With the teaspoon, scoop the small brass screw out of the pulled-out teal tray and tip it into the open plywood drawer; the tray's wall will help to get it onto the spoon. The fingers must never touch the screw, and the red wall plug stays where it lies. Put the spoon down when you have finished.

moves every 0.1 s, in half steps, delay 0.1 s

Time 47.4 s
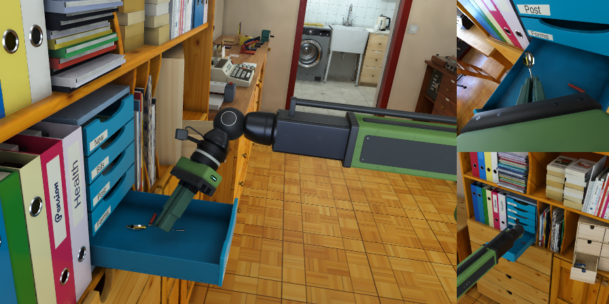C523 R474624427453571448439517578006e530576458

hold
R500496500
R500484500e503486499
R500468500e503468499
R500450500e504454501
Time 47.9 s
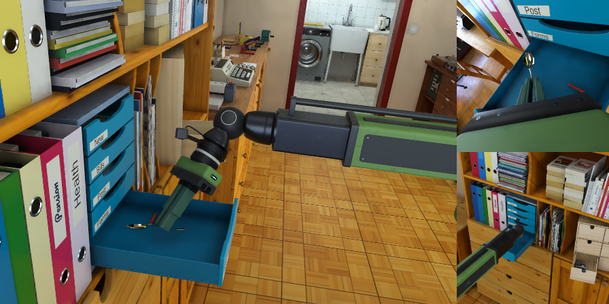C523 R474622427453571448439517578006e530574458

R500434500e505444503
R500424500e508440506
R500426500e507440504
R500430500e503440502
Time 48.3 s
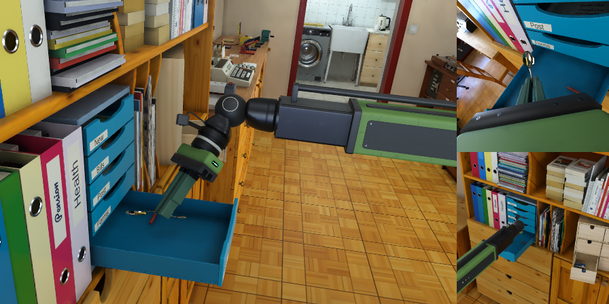C523 R474613427452570447439517578006e531565459

R500434500e503440499
R500434500e503440499
R500440500e499440497
R500452500e496446495
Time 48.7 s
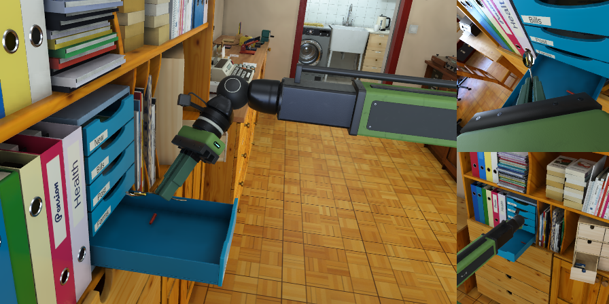C523 R474603427452570447439517578006e531555459

R500470500
hold
hold
hold
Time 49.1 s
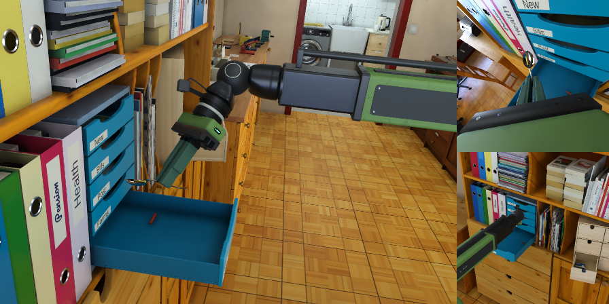C523 R474598427453571448439517578006e531550458

R502498508
R507500519500498500500
R514500540502496501500
R521500562502492501500
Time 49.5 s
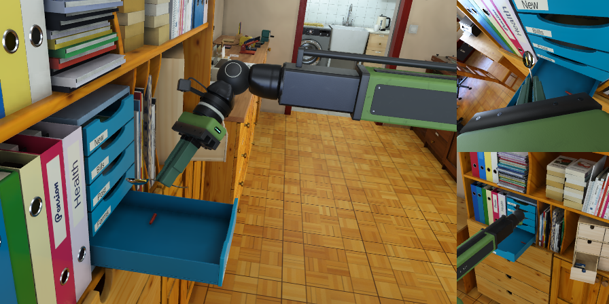C523 R475598429453571448439517578006e531550461

R531502590503488502500
R539502615503486502500
R542504629503486502500
R542504633504486501500
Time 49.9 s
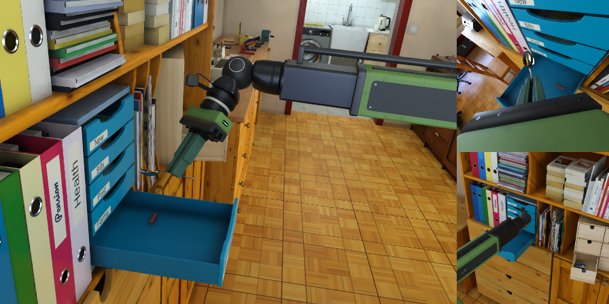C523 R480598443455571446434515574006e534550476

R540504635506488502500
R539506636506488502500
R538506638506488502500
R537506640506490502500
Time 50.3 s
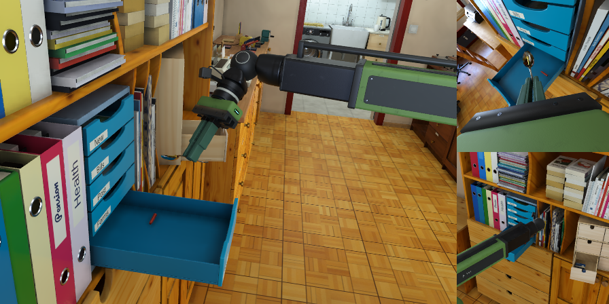C523 R486598465458572445429512569006e537550495

R534506640506492502500
R532506641506492502500
R529508641507492500500
R528510643509494501500
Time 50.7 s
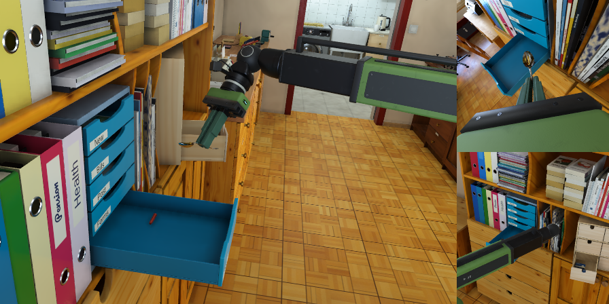C523 R491599488460573445425509566006e540550515

R525510644509494501500
R526510642509494501500
R524508641509496501500
R524506641508496503500
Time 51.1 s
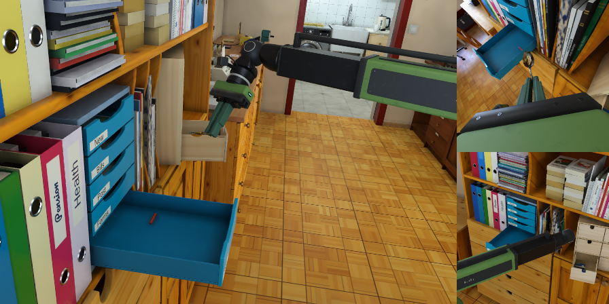C523 R495601511462575447423505563006e541550534

R524504641
R523502642503498502500
R523500642
R520498643
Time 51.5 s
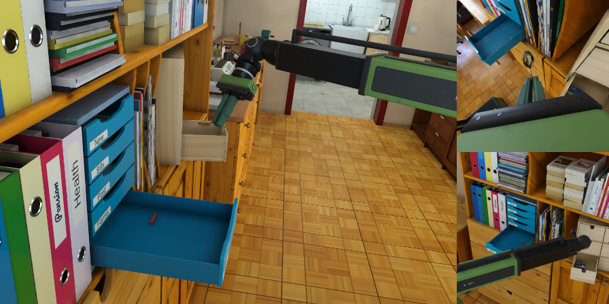C523 R499601534461576448422503562006e543550555

R519498642499500502500
R517496638499502502500
R514496624498502503500
R511494606498504503500
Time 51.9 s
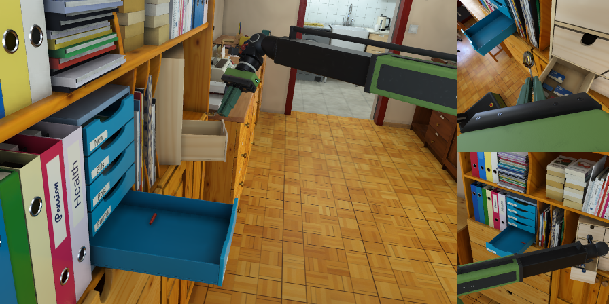C523 R502601557461575447422503562006e545550576

R509496578
R505498551
R501498527498502499500
hold
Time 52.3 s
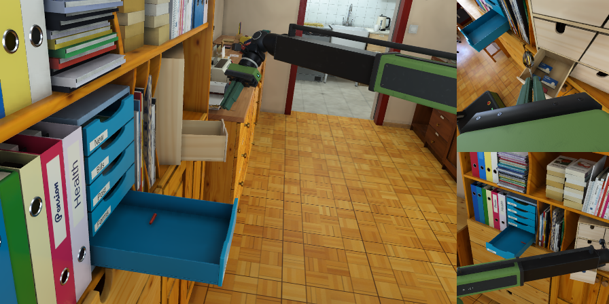C523 R503600570459574447423502563006e546550586

R501500503
hold
hold
R495504497503498499500
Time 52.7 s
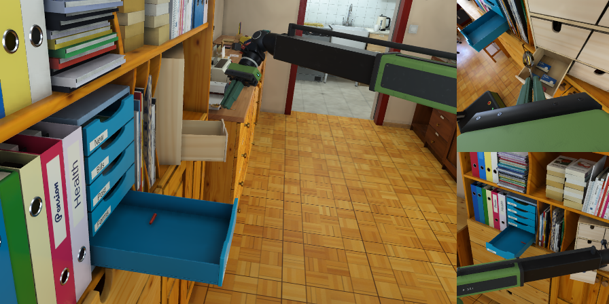C523 R503600570459574447423503564006e546550586

R488512492505494496500
R476524486513486492500
R464538481522480485500
R459548490532476480500
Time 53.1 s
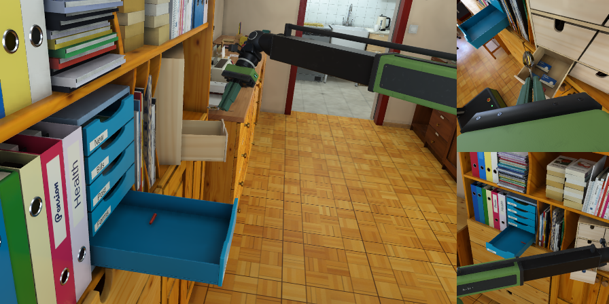C523 R500603568465579449419502559006e540550584

R460556500539476478500
R468556512546478478500
R478552519551480481500
R484544521554482483500
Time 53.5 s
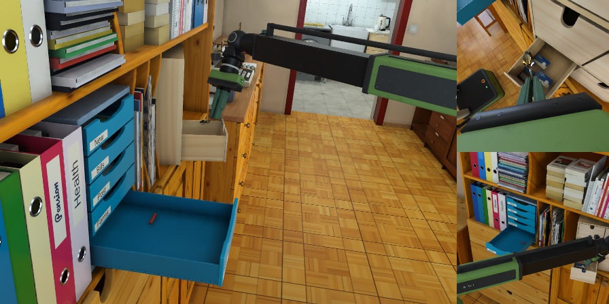C523 R494612569481592466413500549006e525550575

R488534518557484487500
R490524512557484490500
R491514506558486493500
R493502500558486493500
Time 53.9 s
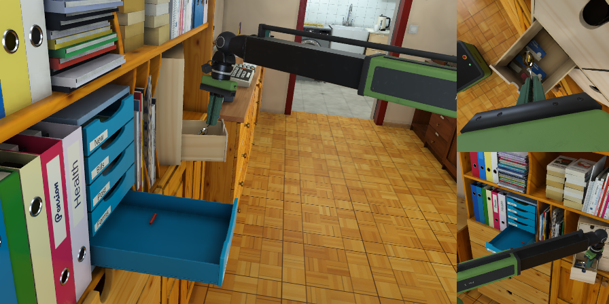C523 R493617572489599495408492539006e519550559

R494490494559486494500
R497480491558486495500
R499468487558486495500
R499458483557488497500
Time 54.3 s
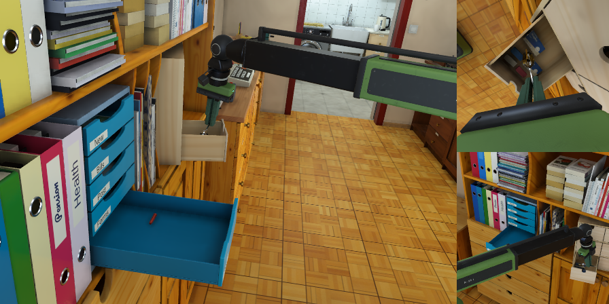C523 R492615571491596526405483528006e519550539

R499448480559488498500
R501438477558488500500
R503428473558488500500
R503426473555490500500
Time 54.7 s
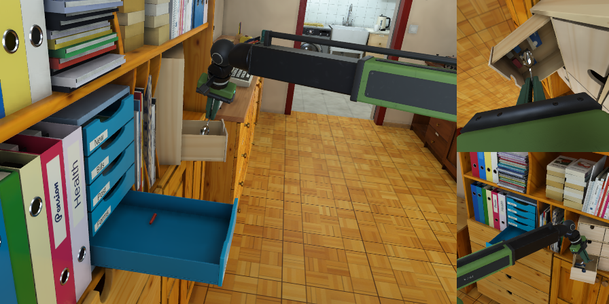C523 R492606567488583555404477515006e522550518

R502428475549492501500
R503440481538494501500
R502456487526496500500
R503474492
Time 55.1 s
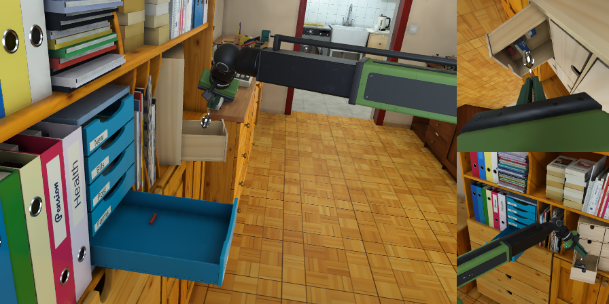C523 R493596564485568572404474505006e525550505

R501488496507498500500
hold
hold
hold
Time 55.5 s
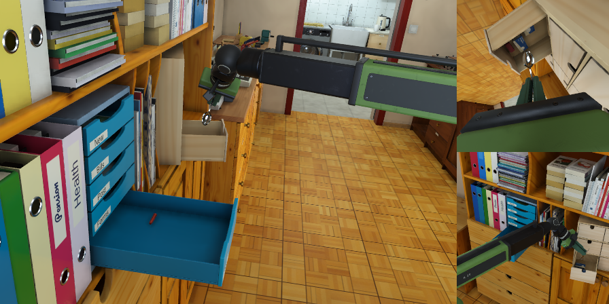C523 R493594563485566574404474503006e526550503

R499498490501500503500
R500496474501500506500
R501496443499500512500
R501498415497500515500
R501508386490500519500
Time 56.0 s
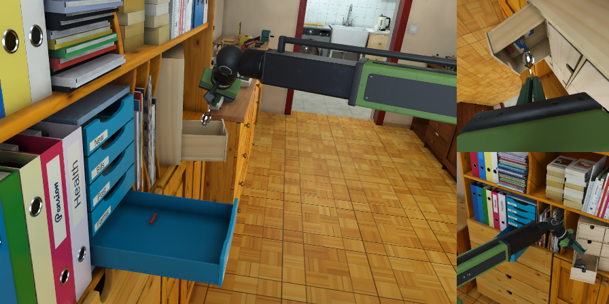C523 R493594558482565574405470503006e528550496

R502520367482500519500
R501538357471500519500
R499552353461498515500
R496562351451496513500
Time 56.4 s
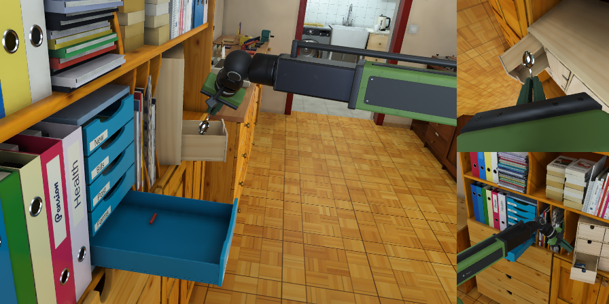C523 R493597537475570567408460507006e534550482

R489566349443494513500
R487562345438492514500
R485554341435490512500
R484542339435490512500
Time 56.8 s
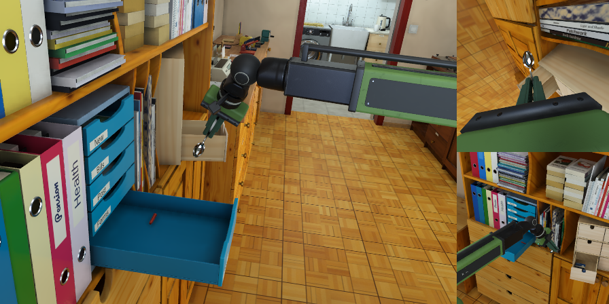C523 R492607512468584543411457517006e538550476

R484530336435490512500
R485518334436494510500
R487510335436496506500
R487504335438502500500
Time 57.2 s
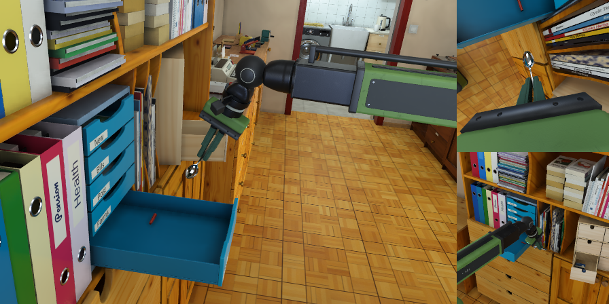C523 R490612486461592511413460528006e540550472

R486498337440506494500
R484494336439510486500
R483490338441512480500
R482484349443512477500
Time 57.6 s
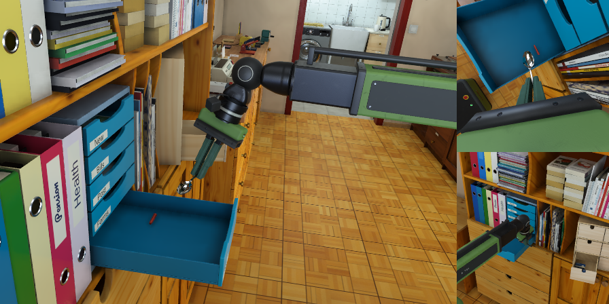C523 R488612460465592482413475542006e535550466

R481480365449512476500
R484480398460510481500
R488484432473508487500
R492488461484504492500
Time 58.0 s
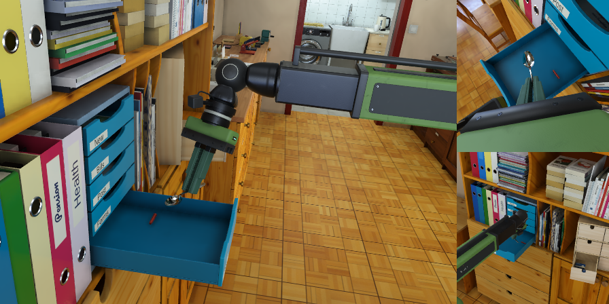C523 R486609439474588460414498551006e528550461

hold
hold
hold
R500500500
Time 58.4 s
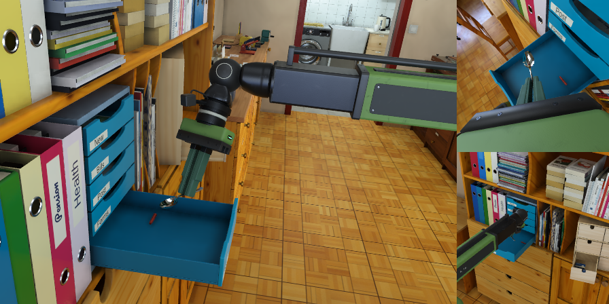C523 R485608436476587456415503553006e526550461

hold
R500504500
R500514500e502516501
R500532500e500532500
R500550500e498546499
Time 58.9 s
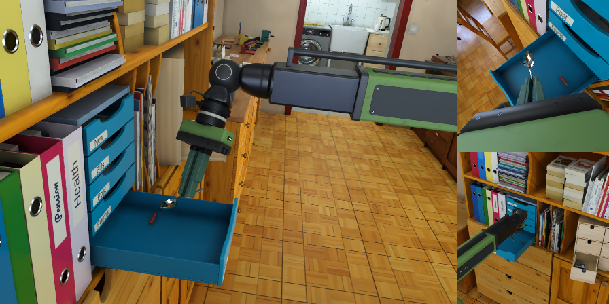C523 R485610436476587456415503552006e526552461

R500566500e496556495
R500572500e496560495
R500570500e498560496
R499568502e498560499
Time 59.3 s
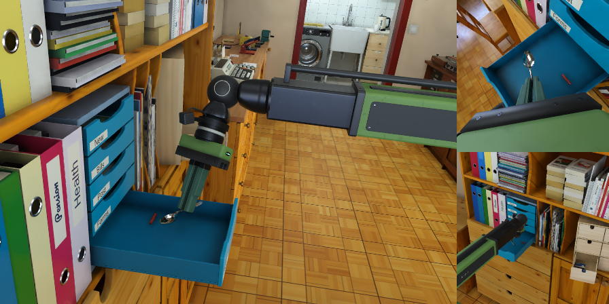C523 R485620436476587458415503553006e526562460

R500568500e498560499
R500566500e500560500
R500556500e504560505
R500540500e504546508
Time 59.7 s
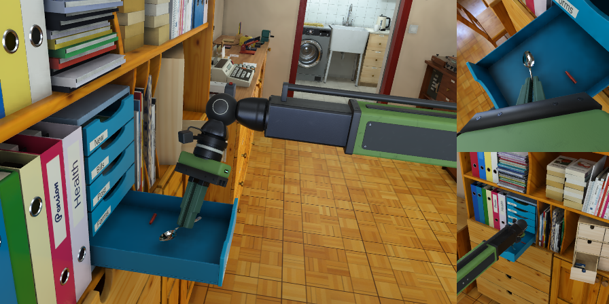C523 R485630436476587457415503553006e526571461

Re504526505
hold
hold
hold
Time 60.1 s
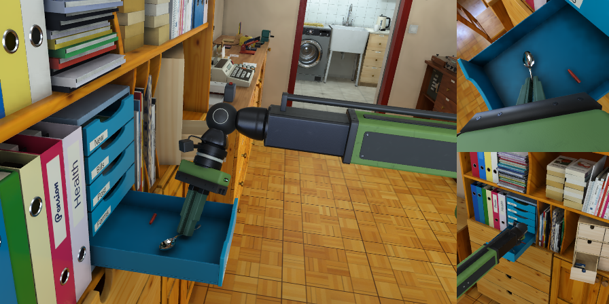C523 R485633436476587456415503552006e526575461

R500500500500500500520
hold
hold
hold
hold
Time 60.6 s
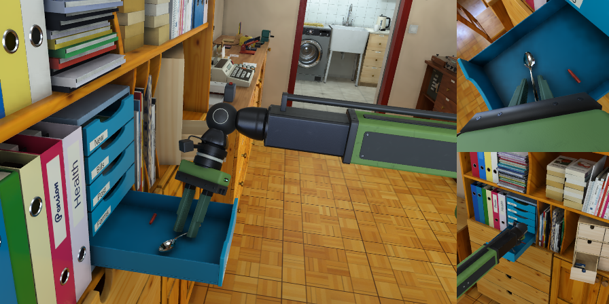C523 R485633436476587456415503552026e526575461

hold
R500496500
R500484500e501486503
R500468500e501468503
R500448500e502454504
R500432500e504446508
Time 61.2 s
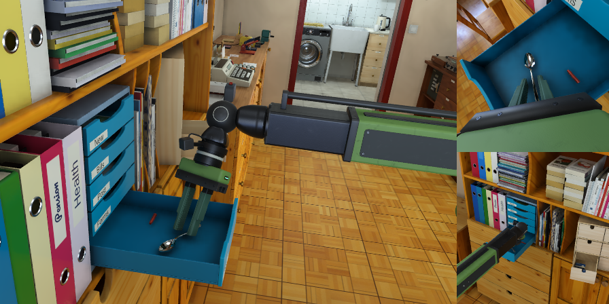C523 R485630436476587456415503552026e526571461

R500428500e504442508
R499428502e503440507
R499430502e501440503
R500434500e501440503
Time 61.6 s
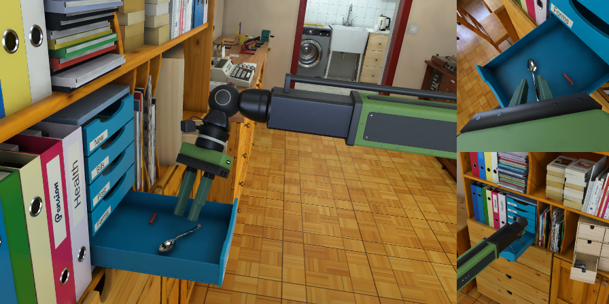C523 R485619436475586455415503552026e527561462

R500442500e498440496
R500456500e497452493
hold
hold
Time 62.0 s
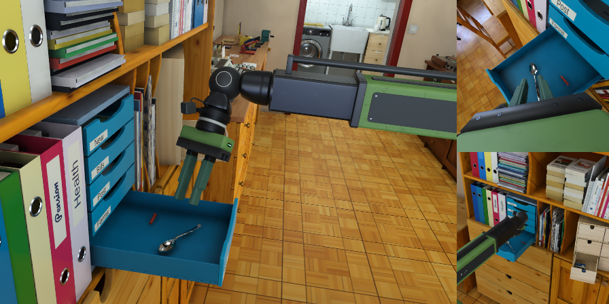C523 R485611436476587456415503552026e526552461

hold
hold
hold
hold
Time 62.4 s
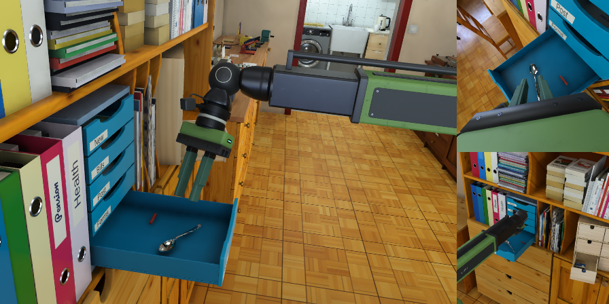C523 R485610436476587456415503552026e526552461

hold
hold
hold
hold
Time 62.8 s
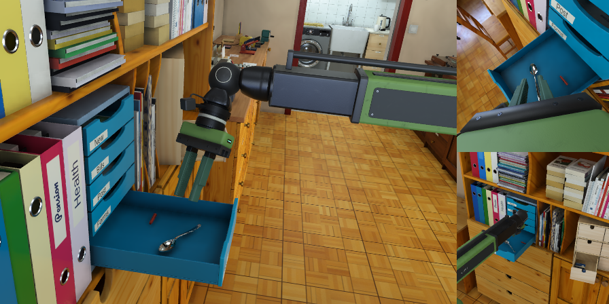C523 R485610436476587456415503552026e526552461

hold
hold
hold
hold
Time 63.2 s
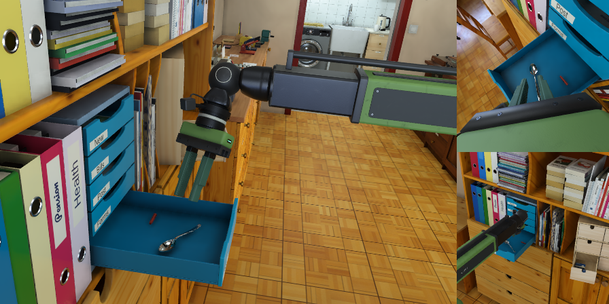C523 R485610436476587456415503552026e526552461

done
